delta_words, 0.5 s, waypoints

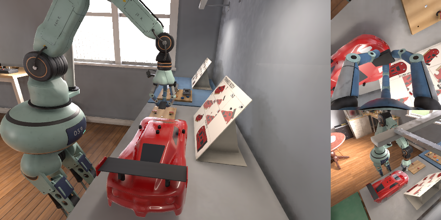R 1 262 710, 1 100 1, 93 -1 38, 31, tips 0 -24 146, 19 11 145, -21 12 145. Base. Camera 432, 2 38 92, 100 -4 0

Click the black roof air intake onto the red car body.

R left 8 up 53 near 191 tipnear 1 close 15t500522489i475485485m527482483 B500500500
